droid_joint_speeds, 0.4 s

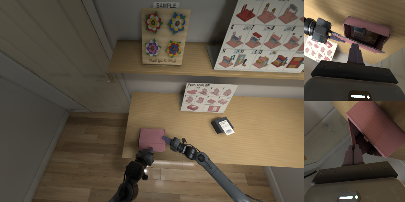R joints -17 35 -32 93 -22 17 -57, 320 -91 116, 49 82 -31, -53 -1 -85, 6. L joints -33 15 -46 127 29 -55 7, 237 7 197, 44 -35 -83, 16 94 -31, 0. Torso joints 733. Base. Head 0 63. Camera 223 0 946, 45 0 -89, 0 -100 0

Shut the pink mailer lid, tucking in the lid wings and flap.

[0.00, 0.00, 0.00, 0.00, 0.00, 0.00, 0.00, 1.00, 0.14, -0.40, -0.36, -0.44, 0.49, 0.21, -0.35, 1.00, 0.000, 0.000, 0.000, 0.000, 0.00, 0.00]
